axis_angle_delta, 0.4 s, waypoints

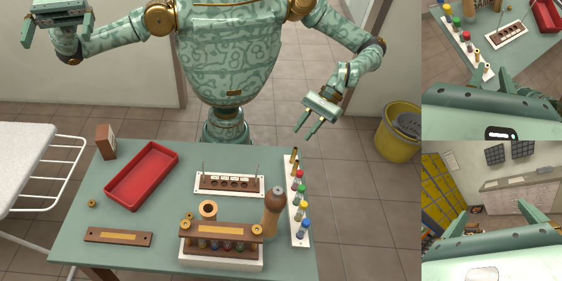R 414 -445 510, 99 -1 -13, -1 -100 -2, 110. L 448 149 138, 35 -63 -69, -87 -50 1, 33. Base. Camera 1015 -212 808, -66 9 -75, 16 99 -3

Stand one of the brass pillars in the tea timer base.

right position: 0.0 0.0 0.0
left position: 0.8 -0.2 -2.4; rotation: 0.94 0.13 0.30 1.7
base: 0.0 0.0 0.0
